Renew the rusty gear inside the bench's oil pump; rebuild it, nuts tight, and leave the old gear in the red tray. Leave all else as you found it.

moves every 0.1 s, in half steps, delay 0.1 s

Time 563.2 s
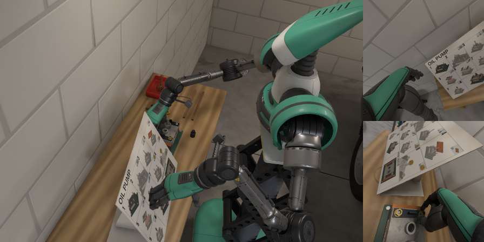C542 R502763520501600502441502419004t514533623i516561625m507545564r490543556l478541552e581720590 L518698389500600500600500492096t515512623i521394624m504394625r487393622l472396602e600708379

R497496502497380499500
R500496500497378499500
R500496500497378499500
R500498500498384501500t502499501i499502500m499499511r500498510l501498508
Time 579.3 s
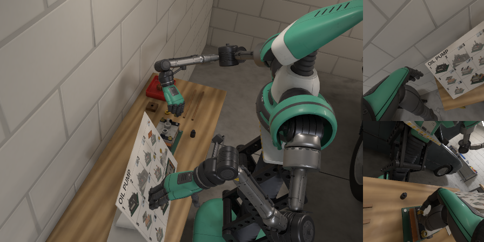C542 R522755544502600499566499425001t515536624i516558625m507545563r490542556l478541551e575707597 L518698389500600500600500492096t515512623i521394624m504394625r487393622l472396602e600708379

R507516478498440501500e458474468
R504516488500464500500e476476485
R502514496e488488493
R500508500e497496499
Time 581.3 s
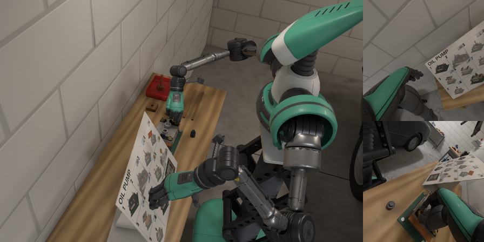C542 R524762540501600500499500400001t513535624i517559625m507545563r490543556l478542551e588704610 L518698389500600500600500492096t515512623i521394624m504394625r487393622l472396602e600708380

R500502500500496500500t500498500i500501500
R500502500500456500500t501498500i500501500
R500500500500416500500i500501500
R500500500500392500500
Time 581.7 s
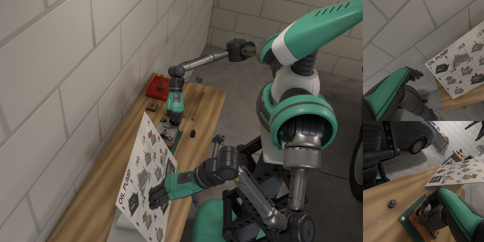C542 R524762540501600501516501401005t514533624i517561625m507545563r490543556l478542551e587704608 L518697389500600500600500492096t515512623i521394624m504394625r487393622l472396602e600708380

R498498501500388500500e421494434
R497498499500388500500
R497498499500396500500t501501501i498500501m499499512r500497510l501497509
R500498500500432500500t501503501i498498501
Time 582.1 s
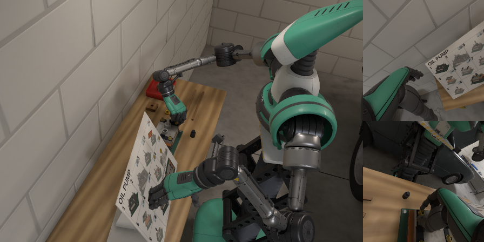C542 R524762540501600500581500441006t515532624i517561625m507545563r490543556l478542551e572704596 L518698389500600500600500492096t515512623i521394624m504394625r487393622l472396602e600708380

R500498500t499498500i499496500
Rt499505498i501494497m500500502r500500502l500500501
R500500500502508499500t500511496i502489496m500500497r500500497l501500497
R500500500502544499500t500515495i502488495
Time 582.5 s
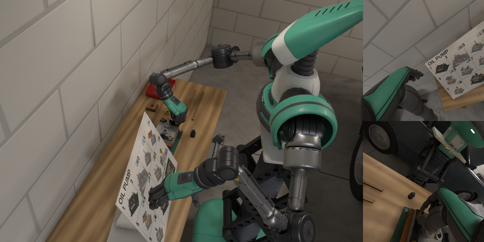C542 R524762540501600500591499458002t516534624i516559625m506544574r490540566l479539559e568704591 L518698389500600500600500492096t515512623i521394624m504394625r487393622l472396602e600708380

R500500500500584500500t500508497i500495498m500500497r500500497e547506553
R500500500500606500500t500507498i500496498m500500497r500500497l501500497
R500500500500612500500t501507498i501495498m500500497
R500500500500612500500t501506499i501495499m500500497r500500497
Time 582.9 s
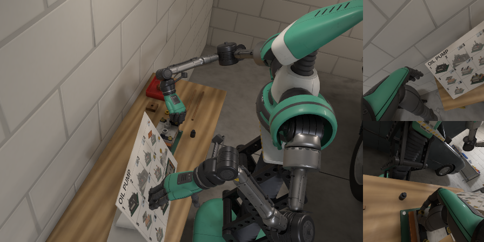C542 R524762540501600501553500415002t516535623i516559624m506544570r490540561l479539555e575705599 L518698389500600500600500492096t515512623i521394624m504394625r487393622l472396602e600708380

R500498500500604500500t500505499i500496499l500500499
R499498498498568501500t500501500i500499500m500500501r500500501l500500501
R499500498498530501500t500499500i500500499
Rt500499500i500501500
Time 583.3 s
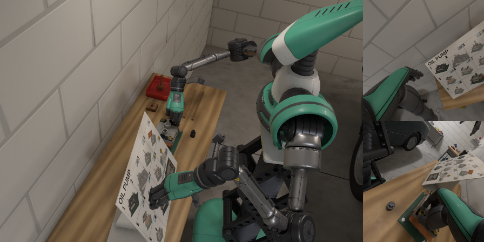C542 R524762540501600500496500400003t516534624i516559625m506544569r490539560l479539555e589704610 L518698389500600500600500492096t515512623i521394624m504394625r487393622l472396602e600708380

R500500500500494500500
R500502500500456500500e466500481
R500502500500416500500t500500499
R498500501500392500500
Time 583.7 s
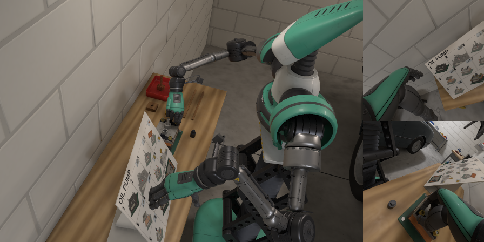C542 R524762540500600500514500401004t516533624i516561625m506544569r490539561l479539555e588704609 L518698389500600500600500492096t515512623i521394624m504394625r487393622l472396602e600708379

R498498501500388500500
R500498500500388500500
R500498500502396499500t499499501i499502500m500500505r500501505l500500504
R500498500502432499500
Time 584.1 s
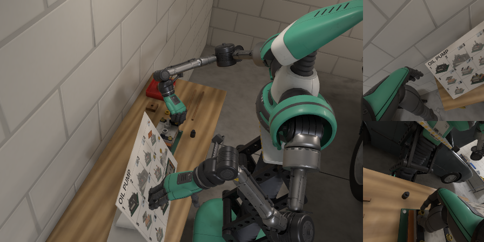C542 R524762540500600499579499439005t516532623i516561625m506544570r490539561l479539556e573705596 L518698389500600500600500492096t515512623i521394624m504394625r487393622l472396602e600708379

R500498500502472499500t500504499i501495498m500500503r500501503l500500503
Rt499511497i502486496m500500497r500501498l500501498
R500500500500508500500t500517494i503481494r500500497l501500497
R502500499500544500500t501513496i502488496r500500497e521500529
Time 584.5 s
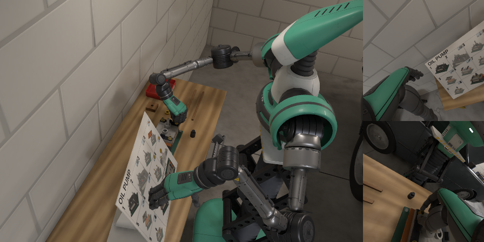C542 R524762540501600500590499456001t516535623i516558624m506544572r490541564l479540558e568704591 L518698389500600500600500492096t515512623i521394624m504394625r487393622l472396602e600708379

R502500499500582500500t501507498i501493498m500500497r500500497l501500498
R500500500500606500500t501505499i501496499m500500497l500500498
R500500500500612500500t501508497i501494498m500500497r500500497l500500498
R500500500500612500500t501510497i501492497m500500497r500500497l500500498
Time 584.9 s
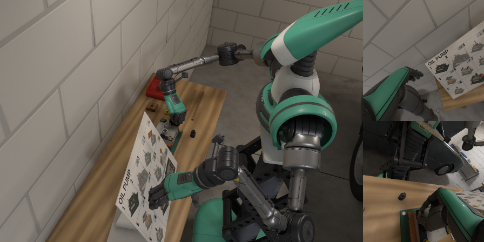C542 R524762540501600501551500414002t516534624i516558624m506544568r490540561l479540555e576705599 L518698389500600500600500492096t515512623i521394624m504394625r487393622l472396602e600708379

R500500500500604500500t501508498i501493498r500500498e573486557
R500500500500568500500t500502499i500497499m500500501r500500501l500500501
R500500500498530501500t500499500i500501500
Rt500498500i500501500
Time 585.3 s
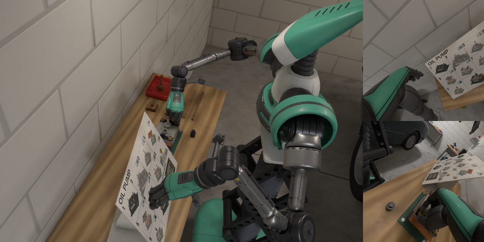C542 R524762540501600501495501400002t516534624i516559625m506544567r491540560l479540554e589703610 L518697389500600500600500492096t515512623i521394624m504394625r487393622l472396602e600708379

Ri500502500
Ri500501500
hold
hold
R498502501502456499500
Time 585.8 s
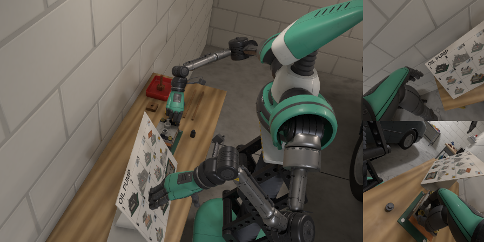C542 R524762540500600500493500400005t516532624i516560625m506544568r491540560l479539555e590703611 L518698389500600500600500492096t515512623i521394624m504394625r487393622l472396602e600708380

R498502501502410499500
R497500499500384500500
R497500499500382500500i500499500
R500498500502382499500e420488428
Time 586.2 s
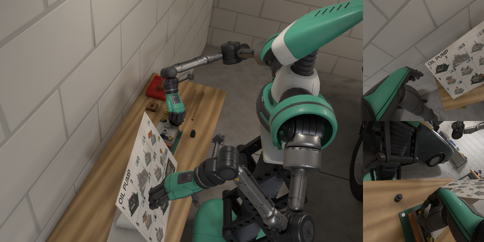C542 R524762540500600500551500414005t516533624i516561625m506544568r491540561l479539555e580705603 L518698389500600500600500492096t515512623i521394624m504394625r487393622l472396602e600708379

R501498502502390499500t500500501i499502501m500500506r499500506l500500505
R499496503502430499500t499502501
R500498500502472499500
Rt498502499i500495499r500500501l500500501
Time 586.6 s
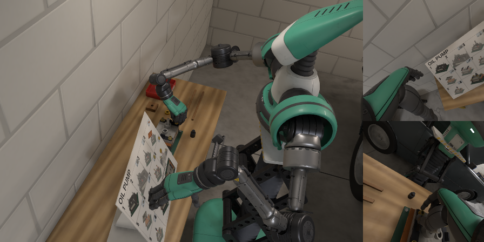C542 R524762540501600501591500459004t517534624i515563626m506544573r490540566l479539559e567703591 L518698389500600500600500492096t515512623i521394624m504394625r487393622l472396602e600708379

R500500500500508500500t500509497i502488496m500500498r500500498l500500498
R499500498500544500500t500516494i503481493m500500497r500500497l501500497
R502500499500582500500t500514495i502486495m500500497r500500497
R500500500500606500500t500508497i501493498m500500497r500500497l501501497e564508566
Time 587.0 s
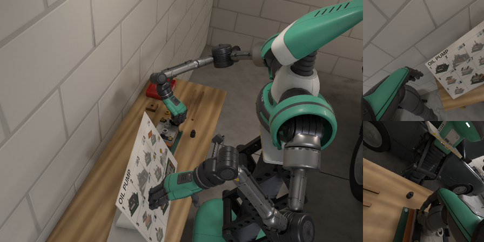C542 R524762540501600501582500443001t516536624i516559624m507544572r490540564l479539558e569704592 L518698389500600500600500492096t515512623i521394624m504394625r487393622l472396602e600708379

R500500500500612500500t500505498i501496499m500500497r500500497
R500500500500612500500m500500497r500500497l500500498
R500500500498604501500t500504499i500496499l500500499
R500500500498570501500t500502500i500499500m500500501r500500501
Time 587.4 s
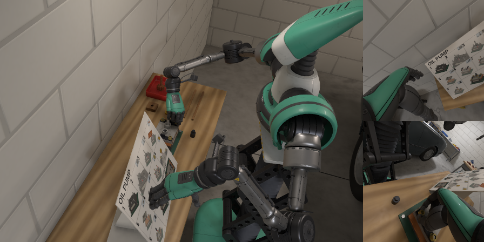C542 R524762540501600501518501402002t516535623i516559625m507544568r490540561l479540555e582705605 L518698389500600500600500492096t515512623i521394624m504394625r487393622l472396602e600708379

Rt501500500i499500500m500500502l500500501
R499502498500506500500t501499500i500501500
R497502499500494500500i500502500
R498502501500456500500
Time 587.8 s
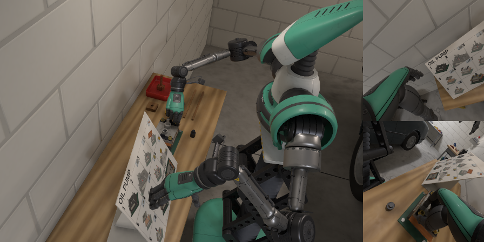C542 R524762540501600501497501400004t516533624i516560625m507544570r490540562l478540556e589704610 L518698389500600500600500492096t515512623i521394624m504394625r487393622l472396602e600708379

R498500501500414500500e437504455
R499500498500392500500
R497498499500388500500i500499499
R500500500502388499500
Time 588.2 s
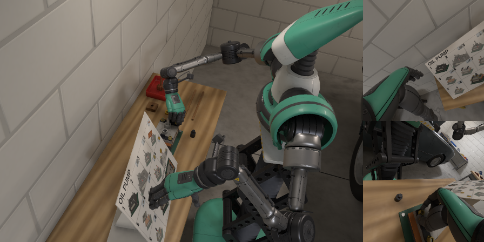C542 R524762540500600500552500414005t516533624i516562625m507544570r490540562l478540556e580705603 L518698389500600500600500492096t515512623i521394624m504394625r487393622l472396602e600708379

R500498500502394499500t498499500i499500500m500499504r500500504l501499504
R500498500502432499500t499506499i500493499m500499503r500500503l501499503
Rt500514496i502486496m500500499r500501499l501500500
Rt500517494i503482494m500500497r500500497
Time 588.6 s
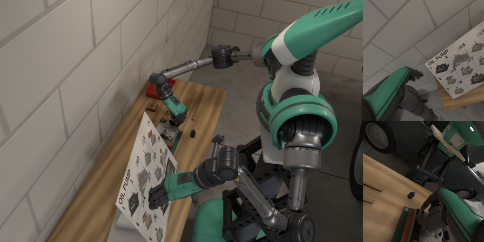C542 R524762540500600500590500457002t517535624i516560625m507543573r490540565l479539559e568704591 L518698389500600500600500492096t515512623i521394624m504394625r487393622l472396602e600708380

R500500500502506499500t500511496i502490496m500500497r500500497l501500497
R502500499500542500500t500506498i501494498m500500497r500500497l500500498e520500527
R502500499500582500500m500500497l500500498
R501500502500606500500m500500497r500500497l500500498
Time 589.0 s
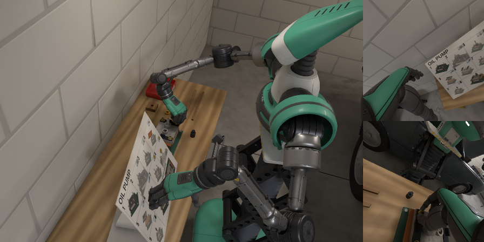C542 R524762540501600501581500441001t516535624i516559624m507544569r490540561l479539555e569704592 L518698389500600500600500492096t515512623i521394624m504394625r487393622l472396602e600708380

R501500502500612500500t501509498m500500497r500501497l500501498
R500500500500612500500m500500497l500501498e581496569
R502500499500606500500t501507498i501494498l500500499
R502500499498570501500t500502499i500498499m500500501r500499501l500499500
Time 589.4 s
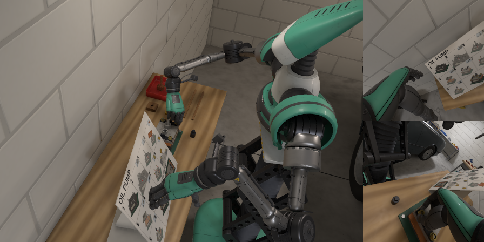C542 R524762540501600501517501401001t516535624i516559625m507544565r490541558l478540553e583705605 L518698389500600500600500492096t515512623i521394624m504394625r487393622l472396602e600708380

Rt500499500i500501500m500500502l500499501
R499502498500506500500t500498500i500501500
R497500499500494500500i500501500
R498500501500456500500
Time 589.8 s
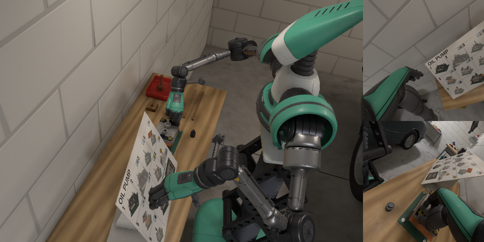C542 R524762540501600501495501400004t516533624i516561625m507544566r490540559l478539553e589704610 L518698389500600500600500492096t515512623i521394624m504394625r487393622l472396602e600708379

R498500501500414500500
R500500500500392500500
R500500500500388500500e421496434
R500498500500388500500
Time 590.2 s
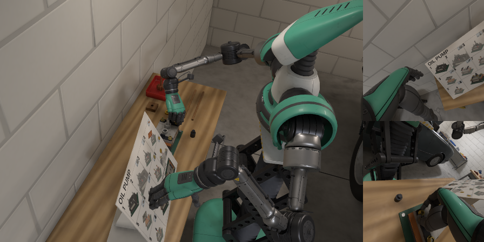C542 R524762540500600500550500414005t516533624i516561625m507544566r490540559l478539554e580705603 L518698389500600500600500492096t515512623i521394624m504394625r487393622l472396602e600708379

R498498501502396499500t499499501i499503501m499500508r500500507l501500506
R500498500502432499500t500506499i500496499m499500507r500500506l501500505
R500498500t501514496i502488496m500500502r500501502l501501502
Rt500519493i503482493m500500497r500500497l500500497
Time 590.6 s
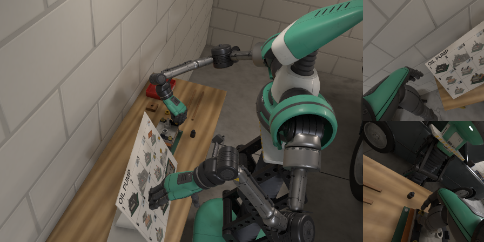C542 R524762540501600500590500456003t517534624i516561625m506543573r490540565l479539558e568704591 L518698389500600500600500492096t515512623i521394624m504394625r487393622l472396602e600708380

R500500500502508499500t500515495i502488496r500500497l501500497
R502500499500544500500t500511496i501491497m500500497r500500497l500500498
R502500499500584500500t501512496i502490497m500500497r500500497l501501498e547506553
R503500501500606500500m500500497l500501498
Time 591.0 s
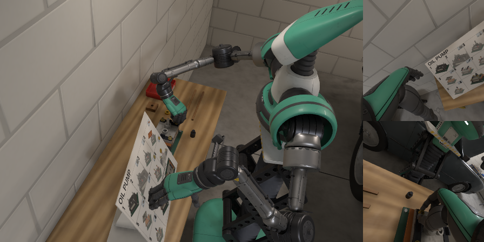C542 R524762540501600501580500440001t516536624i516559624m506544569r490540561l479540555e569704592 L518698389500600500600500492096t515512623i521394624m504394625r487393622l472396602e600708380

R502500499500610500500m500500497r500501497l500501498
R502500499500612500500t501515495i501488496m500500497l500500498
R502500499500606500500t502512496i501490497m500500498l500500499
R502500499498570501500t500504499i500497499m500500501r500499501
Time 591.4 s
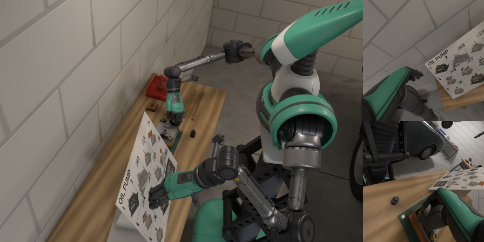C542 R524762540501600501515501401000t516536624i516559624m507544565r491541558l479541552e583705606 L518698389500600500600500492096t515512623i521394624m504394625r487393622l472396602e600708380

Rt500499500i501501500l500500501
R499502498500506500500t500499500i500501500m500500502
Rt500499500i500501500
Ri500501500
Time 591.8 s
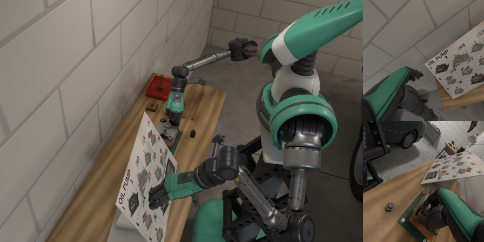C542 R524762540501600501493501400003t515533624i517560624m507544566r491540559l478540553e590704610 L518698389500600500600500492096t515512623i521394624m504394625r487393622l472396602e600708380

hold
R498500501
Rt501501499
R500500500500492500500
R498500501500454500500e466500481
R498500501500414500500r500501501
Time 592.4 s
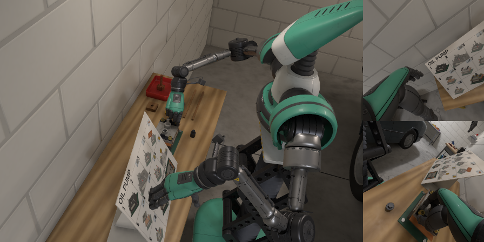C542 R524762540501600501495501400004t516533624i517561624m507544567r491540559l478540553e590704610 L518698389500600500600500492096t515512623i521394624m504394625r487393622l472396602e600708380

R497498499500390500500
R499498498500382500500
R500498500500382500500
R500498500500390500500t499499500i499501500m500500508r499500507l500499506
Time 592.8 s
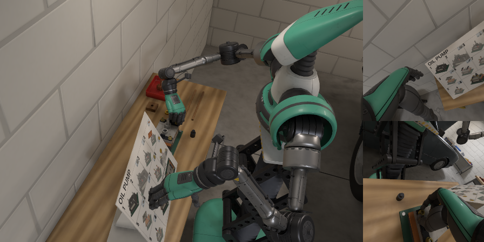C542 R524762540500600500559500419004t516534623i517562625m507544567r491540559l478540553e576705600 L518698389500600500600500492096t515512623i521394624m504394625r487393622l472396602e600708379

R500498500502428499500t500507498i500494498m500500506r499500505l500499505e456486455
Rt500514496i501487496m500500501r500501501l500500501
Rt500516495i502485495r500500497l501501498
R500498500500508500500t500510497i501492497r500500497
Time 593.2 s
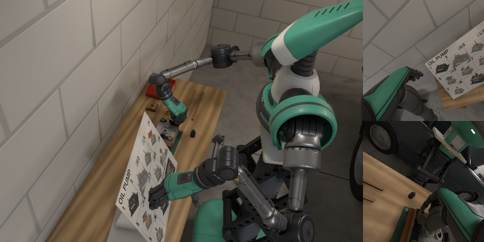C542 R524762540501600500591500459001t517535623i516559624m507543572r490541564l478540558e567703590 L518698389500600500600500492096t515512623i521394624m504394625r487393622l472396602e600708379

R500498500500544500500i501492497m500500497r500500497l501501498
R502500499500582500500t500510497i501491497m500500497l500500498
R502500499500606500500t500511496m500500497r500500497l500500498
R500500500500612500500i501490497m500500497r500501497l500500498e574502569
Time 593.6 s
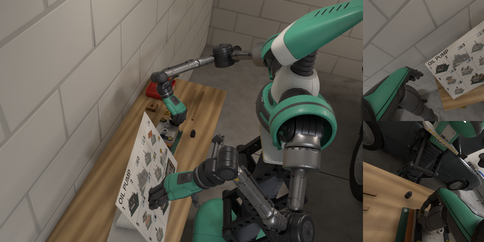C542 R524762540501600501576500435001t517536623i516559624m507544568r490541560l479541554e571705595 L518698389500600500600500492096t515512623i521394624m504394625r487393622l472396602e600708379

R500500500500612500500t501513496i502490497m500500497l500501498
R499500498500604500500t500509497i501492497m500500498r500500499l500500499
R499500498498570501500t500503499i500497499m500500501r500499501l500500501
R499500498498530501500t500499500i500501500m500500502
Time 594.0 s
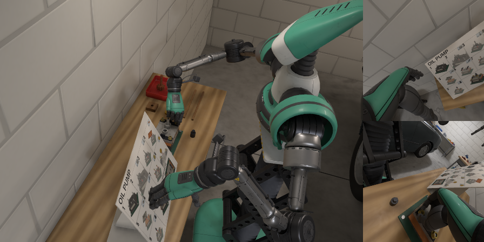C542 R524762540501600501510501401000t517536623i516559624m507544564r490541557l478541552e586704608 L518698389500600500600500492096t515512623i521394624m504394625r487393622l472396602e600708380

hold
R499500498500494500500
R500500500500456500500
R498500501500414500500i500499500
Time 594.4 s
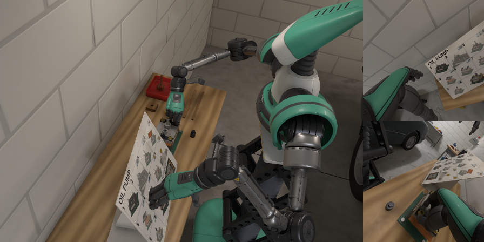C542 R524762540500600501498501400003t517534623i516560624m507543566r490540558l478541553e589704610 L518698389500600500600500492096t515512623i521394624m504394625r487393622l472396602e600708379

R498500501500392500500
R500500500502388499500e419494434
R500500500502388499500i500498499
R500498500502394499500t498500500i499500500m499500508r500500507l501498506
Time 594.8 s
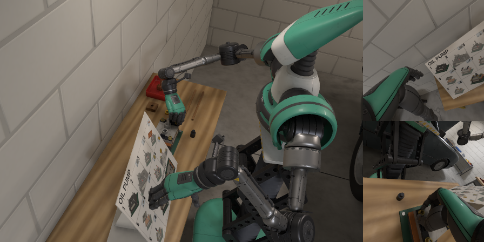C542 R524762540500600500560500420003t517534623i516561625m507544566r490540559l478541553e576705599 L518698389500600500600500492096t515512623i521394624m504394625r487393622l472396602e600708379

R500498500502432499500t499507498i501494498m499500506r500500506l501498505
R500498500502472499500t500514496i502488496m500500502r500501502l500500501
Rt500516494i503484494m500500497r500500497l500500497
R501498502500508500500t500509497i501491497r500500497
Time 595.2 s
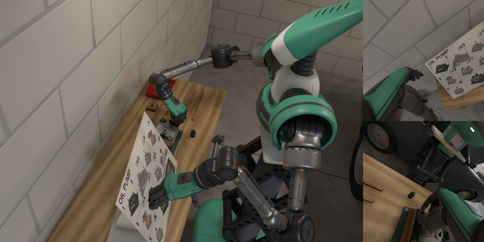C542 R524762540500600501591500458001t517536623i516560624m506543572r490540564l479539558e567704591 L518698389500600500600500492096t515512623i521394624m504394625r487393622l472396602e600708379

R501500502500544500500t500509497i501491497m500500497r500500497l501501498
R502500499500582500500t500510497m500500497r500500497l501501498
R500500500500606500500t501511496i502490497m500500497l501501498e564506566
R500500500500612500500t501513495i502488496m500500497r500501497l500500498
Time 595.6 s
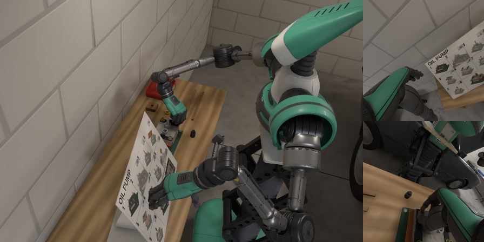C542 R524762540500600501575500434000t516536623i516559624m506543567r490540560l479540554e572705595 L518698389500600500600500492096t515512623i521394624m504394625r487393622l472396602e600708379

R500500500500612500500t501514495m500500497
R502500499498604501500t501511497i501490497m500500498
R501498497498568501500t500503499i500497499m500500501r500499501
R499500498498530501500t500499500i500501500l500500501
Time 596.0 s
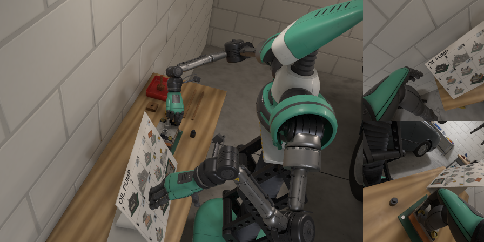C542 R524762540501600501508501400000t516536623i516559624m507543564r491541557l479540552e587705608 L518698389500600500600500492096t515512623i521394624m504394625r487393622l472396602e600708380

Rm500500502
R498500501500494500500
R500500500500456500500
R500500500502416499500e436504456
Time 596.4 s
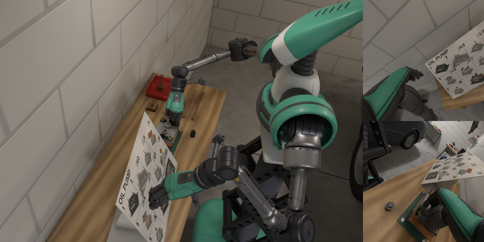C542 R524762540500600501496501400003t516534623i516561624m507543566r491540558l478540553e589704610 L518698389500600500600500492096t515512623i521394624m504394625r487393622l472396602e600708380

R499500498499392498500
R498500501499388498500
R500500500500388500500
R500498500502396499500t499500500i500501500m500500508r499500508l500499507
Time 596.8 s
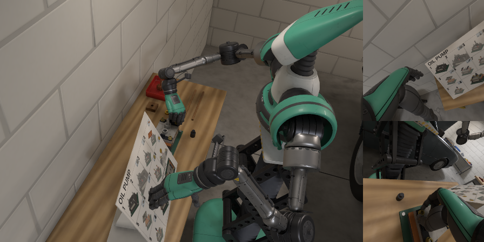C542 R524763540500600500558500419003t517534623i516561624m507543566r491540558l478540553e576705600 L518698389500600500600500492096t515512623i521394624m504394625r487393622l472396602e600708379

R500498500502432499500t500507498i501494498m500500506r499500506l501499505
R500498500502472499500t500515496i502487496m500501502r500501502l500500501
Rt500517494i502485495m500500497r500500497l501501497
R501498502500508500500t500510497i501491498r500500497
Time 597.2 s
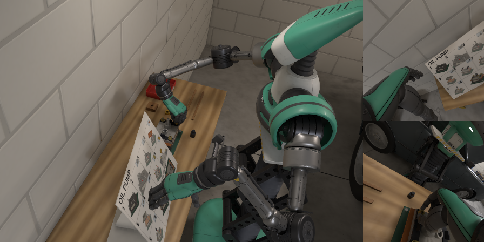C542 R524762540501600500590499456001t517536623i516560624m507543571r490540564l479539558e568704591 L518698389500600500600500492096t515512623i521394624m504394625r487393622l472396602e600708379

R502500499500544500500i501491497m500500497r500500497l501501498e521500529
R502500499500582500500m500500497r500500497l500500498
R502500499500606500500t501512496i502489496m500500497l500500498
R500500500500612500500t501514495i502488496m500500497r500501497l500500498
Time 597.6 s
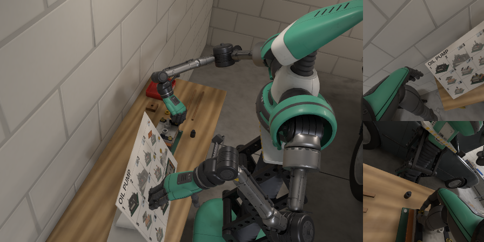C542 R524762540501600501574500433000t516536623i516559624m507543567r490540560l479540554e572704596 L518698389500600500600500492096t515512623i521394624m504394625r487393622l472396602e600708379

R500500500500612500500t501515495l500501498
R500500500500604500500t501512496i502490497e574486559
R501500497498568501500t500504499i500496499m500500501r500499501l500500501
R499500498498530501500t500499500i500500499
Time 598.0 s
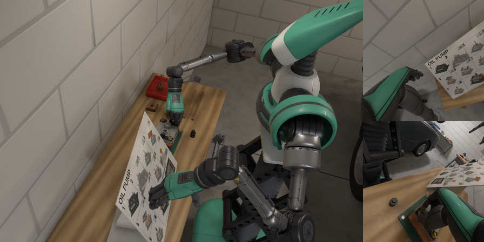C542 R524762540501600501506501400000t516536623i516559624m507543564r490541557l478541552e587704609 L518698389500600500600500492096t515512623i521394624m504394625r487393622l472396602e600708379

Rt500498500i499501500
Ri500501500
hold
hold
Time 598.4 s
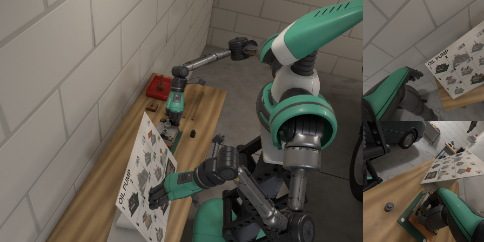C542 R524762540500600500493500400004t516533624i516561624m507543566r490540558l478541553e590703611 L518698389500600500600500492096t515512623i521394624m504394625r487393622l472396602e600708379

R500500500502458499500
R502500499502416499500t501501500
R500500500499394498500
R498500501499392498500t500501500
